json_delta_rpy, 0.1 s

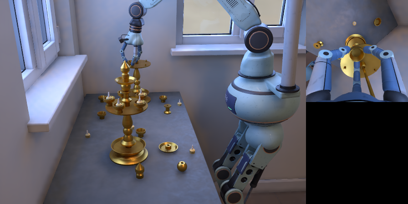R 555 -157 237, 16 -4 -99, 26 -96 8, 38, tips 0 -27 146, 23 13 146, -24 13 146. Base. Camera 525 1345 648, -5 -92 -39, -100 5 -1

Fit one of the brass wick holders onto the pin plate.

{"arm": {"grip": 0.30, "thumb": {"thumb_x": 0.0, "thumb_y": -2.3, "thumb_z": 0.0}, "index": {"index_x": 2.3, "index_y": 1.2, "index_z": 0.2}, "middle": {"middle_x": -1.3, "middle_y": 1.2, "middle_z": 0.2}}}
